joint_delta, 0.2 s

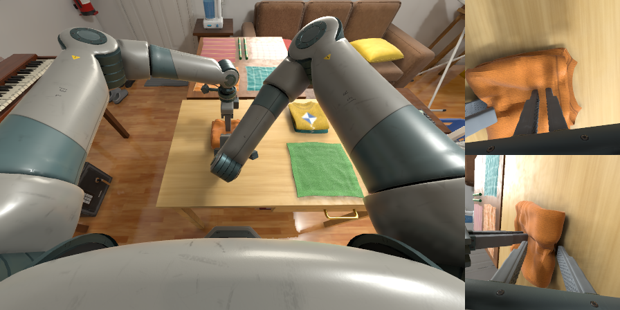R joints 97 -4 -130 128 36 -95 56, 526 17 799, 77 -1 -64, -64 0 -77, 59. L joints 94 14 -111 86 95 -70 -19, 635 22 786, 0 0 -100, 100 0 0, 14. Torso joints 628. Base. Head 0 57. Camera 126 1 1339, 54 0 -84, 0 -100 0

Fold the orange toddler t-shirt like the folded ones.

R502505502493502514491501 L500500500499500500499500 B500500500 E500499
